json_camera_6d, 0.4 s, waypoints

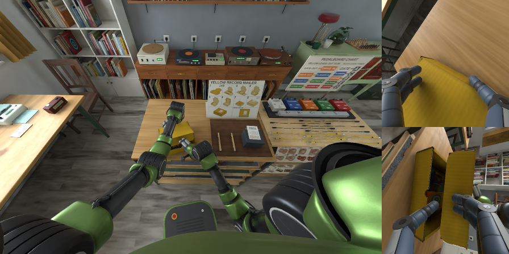R -50 110 796, -56 -25 79, -32 -81 -49, 25, tips 0 -21 146, 12 20 147, -12 22 147. L -152 -12 935, -55 50 67, 68 -21 70, 90, tips 0 54 145, 12 -53 147, -12 -52 146. Base. Head -10 54. Camera 834, 0 -59 -81
{"right": {"position": [-0.050, 0.110, 0.796], "rotation": [-0.761, 0.526, -0.380, -0.320, -0.813, -0.486], "gripper": 0.025, "thumb": [0.000, -0.021, 0.146], "index": [0.012, 0.020, 0.147], "middle": [-0.012, 0.022, 0.147]}, "left": {"position": [-0.152, -0.012, 0.935], "rotation": [-0.489, -0.843, 0.225, 0.680, -0.207, 0.703], "gripper": 0.090, "thumb": [0.000, 0.054, 0.145], "index": [0.012, -0.053, 0.147], "middle": [-0.012, -0.052, 0.146]}, "base": [0.000, 0.000, 0.000], "head": [-0.173, 0.941]}

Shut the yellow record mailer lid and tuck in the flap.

{"right": {"position": [-0.050, 0.121, 0.820], "rotation": [-0.760, 0.528, -0.379, -0.370, -0.831, -0.416], "gripper": 0.025, "thumb": [0.000, -0.021, 0.146], "index": [0.012, 0.021, 0.147], "middle": [-0.012, 0.020, 0.147]}, "left": {"position": [-0.152, -0.009, 0.935], "rotation": [-0.531, -0.820, 0.213, 0.678, -0.259, 0.688], "gripper": 0.089, "thumb": [0.000, 0.054, 0.145], "index": [0.012, -0.054, 0.146], "middle": [-0.012, -0.053, 0.146]}, "base": [0.000, 0.000, 0.000], "head": [-0.172, 0.942]}
